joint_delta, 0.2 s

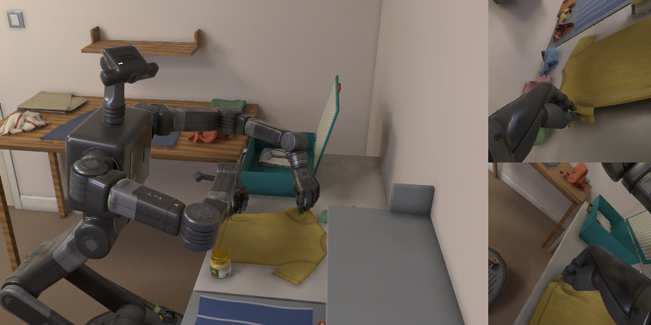R joints 85 17 -90 107 78 -53 0, 367 110 36, 0 1 -100, 0 100 1, 0, tips 15 41 125, 22 52 126, 3 48 126, -13 47 122, -27 49 109. L joints 84 39 -78 78 96 -57 -30, 598 147 45, 0 0 -100, -47 88 0, 0, tips 16 -40 125, 22 -54 126, 3 -48 126, -12 -47 122, -27 -49 109. Torso joints 207. Base. Camera 636 -1375 951, -13 89 -44, 99 15 0

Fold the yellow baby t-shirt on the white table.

Rt506541476i497474488m502488493r500500500l500500500 L500498500498499500500501t505458475i497525487m502512492r500500500l500500500 B500500500
